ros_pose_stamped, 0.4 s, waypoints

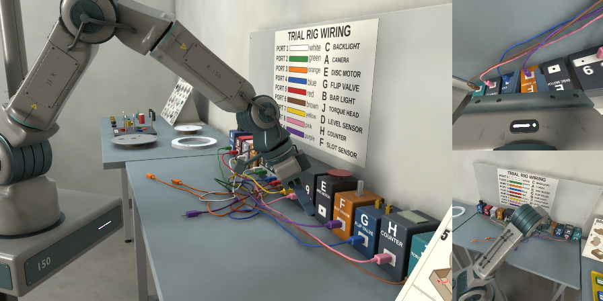R 668 169 927, 47 17 -87, -32 95 1, 30. Base. Camera 768 -618 1237, -33 91 -24, 94 34 0
pose: {position: {x: 0.6678, y: 0.1687, z: 0.9271}, orientation: {x: -0.154, y: 0.954, z: 0.047, w: 0.253}}
gripper: {position: 0.0298}
base: {forward: 0.0000, left: 0.0000, turn_left: 0.000}

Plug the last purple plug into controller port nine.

pose: {position: {x: 0.6156, y: 0.1693, z: 0.9266}, orientation: {x: 0.105, y: 0.961, z: -0.022, w: 0.254}}
base: {forward: 0.0001, left: 0.0000, turn_left: 0.001}
